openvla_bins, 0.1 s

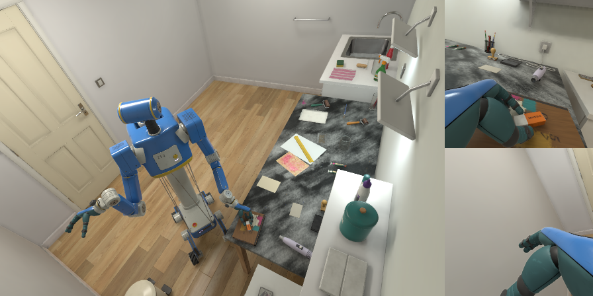R -704 406 1113, -25 89 -39, -90 -6 43, 96, tips 15 -12 123, 21 106 124, 4 106 125. L 165 487 1500, 21 97 -12, -98 22 2, 15, tips 16 -26 124, 16 -67 125, 6 -45 64. Base. Camera 2217, -17 -69 -70

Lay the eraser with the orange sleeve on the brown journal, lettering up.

128 128 128 128 128 128 255 128 128 128 128 128 128 128 128 128 128 128 128 128 128 128 58 128 128 128 128 128 128 128 128 128 128 128 128
